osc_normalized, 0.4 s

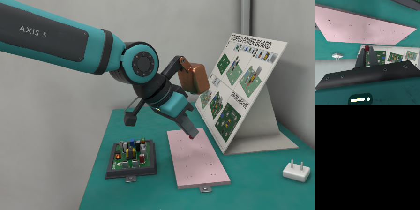R 753 77 78, 58 4 -81, -9 100 -1, 12. Camera 430 -477 344, 38 88 -29, 90 -42 -8

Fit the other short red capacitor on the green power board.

[-0.330, 0.097, 0.024, 0.005, 0.003, 0.671, 0.86]
